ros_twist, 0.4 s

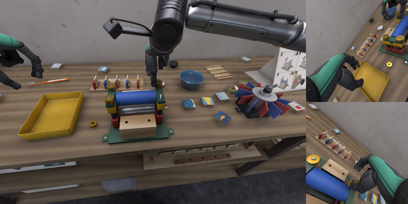R 512 -55 154, 0 0 -100, 100 0 0, 44, tips 16 16 125, 24 74 125, 6 75 125, -10 40 66, -21 39 60. L 471 281 197, -1 1 -100, -91 42 1, 37, tips 15 -20 124, 24 -72 125, 6 -73 125, -10 -40 66, -22 -39 60. Base. Head -7 36. Camera 161 -10 394, 69 -10 -71, -12 -99 2

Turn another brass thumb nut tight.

right_twist: {linear: {x: 0.038, y: -0.056, z: -0.001}, angular: {x: 0.00, y: 0.00, z: 0.00}}
right_gripper: {position: 0.038}
right_thumb: {thumb_x: -0.002, thumb_y: 0.005, thumb_z: 0.000}
right_index: {index_x: 0.000, index_y: 0.000, index_z: 0.000}
right_middle: {middle_x: 0.000, middle_y: 0.000, middle_z: 0.000}
right_ring: {ring_x: 0.000, ring_y: 0.000, ring_z: 0.000}
right_little: {little_x: 0.000, little_y: 0.000, little_z: 0.000}
left_twist: {linear: {x: 0.000, y: 0.000, z: 0.000}, angular: {x: 0.00, y: 0.00, z: 0.00}}
left_gripper: {position: 0.037}
left_thumb: {thumb_x: 0.000, thumb_y: 0.000, thumb_z: 0.000}
left_index: {index_x: 0.000, index_y: 0.000, index_z: 0.000}
left_middle: {middle_x: 0.000, middle_y: 0.000, middle_z: 0.000}
left_ring: {ring_x: 0.000, ring_y: 0.000, ring_z: 0.000}
left_little: {little_x: 0.000, little_y: 0.000, little_z: 0.000}
cmd_vel: {linear: {x: 0.000, y: 0.000}, angular: {z: 0.000}}
head: {pan: 0.00, tilt: 0.00}
